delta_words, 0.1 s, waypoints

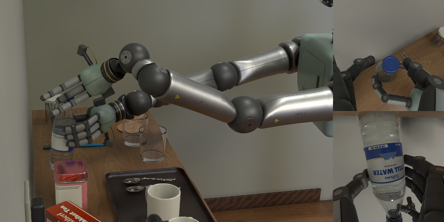R -258 587 1401, -81 19 -55, 56 0 -83, 52, tips 0 -38 145, 23 31 146, 0 32 146, -23 32 146. L -247 483 1398, -77 55 32, 39 1 92, 49, tips 0 35 145, 23 -99 132, 0 -32 147, -23 -103 129. Camera 700, 1 35 94, 100 -3 0

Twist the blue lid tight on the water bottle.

R right 0 tipaway 0 close 14t500521496i500489497m500488498r500486497 L right 1 away 1 ccw 1 close 1t500499500i500495496m500500500r500500500
